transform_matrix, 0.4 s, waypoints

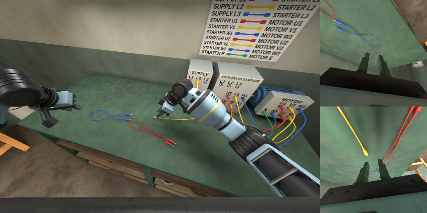R 560 8 899, 9 49 -87, -98 20 2, 26. L 498 378 1008, 49 9 -87, -21 98 -1, 25. Base. Head 0 46. Camera 178 0 1348, 70 0 -72, 0 -100 0
right matrix: -0.183 -0.979 0.086 0.560 -0.848 0.202 0.490 0.008 -0.498 0.017 -0.867 0.899; gripper: 0.026
left matrix: -0.847 -0.205 0.491 0.498 -0.182 0.979 0.095 0.378 -0.500 -0.009 -0.866 1.008; gripper: 0.025
base: 0.000 0.000 0.000
head: 0.000 0.801

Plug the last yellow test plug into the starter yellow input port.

right matrix: -0.186 -0.979 0.088 0.587 -0.847 0.205 0.491 0.007 -0.499 0.016 -0.867 0.868
left matrix: -0.847 -0.205 0.491 0.499 -0.182 0.979 0.094 0.377 -0.499 -0.009 -0.866 1.008
head: 0.010 0.797
